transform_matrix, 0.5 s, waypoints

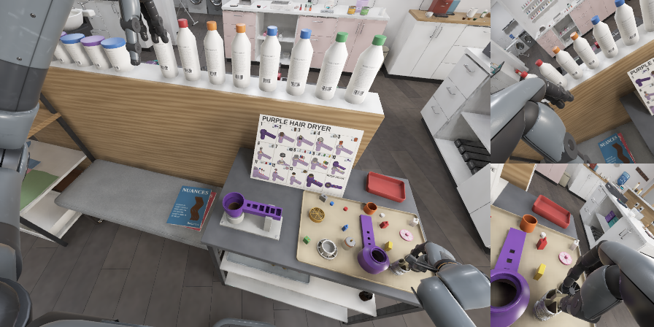R 375 -497 946, 7 -1 -100, 81 -58 6, 6, tips 17 31 124, 25 62 125, 6 44 75, -13 40 67. L 561 250 1471, 0 0 -100, -100 0 0, 96, tips 17 13 122, 29 -106 123, 6 -107 125, -18 -107 121. Base. Camera 128 8 1624, 66 7 -75, 10 -99 0
right matrix: 0.581 0.810 0.071 0.375 0.813 -0.582 -0.009 -0.497 0.034 0.063 -0.997 0.946; gripper: 0.006; thumb: 0.017 0.031 0.124; index: 0.025 0.062 0.125; middle: 0.006 0.044 0.075; ring: -0.013 0.040 0.067
left matrix: 0.000 -1.000 0.000 0.561 -1.000 0.000 0.000 0.250 0.000 0.000 -1.000 1.471; gripper: 0.096; thumb: 0.017 0.013 0.122; index: 0.029 -0.106 0.123; middle: 0.006 -0.107 0.125; ring: -0.018 -0.107 0.121
base: 0.000 0.000 0.000

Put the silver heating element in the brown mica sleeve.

right matrix: 0.574 0.815 0.080 0.375 0.818 -0.576 -0.007 -0.497 0.040 0.069 -0.997 0.928; gripper: 0.001; thumb: 0.017 0.036 0.124; index: 0.025 0.056 0.125
left matrix: 0.000 -1.000 -0.001 0.562 -1.000 0.000 0.000 0.251 0.000 0.001 -1.000 1.471
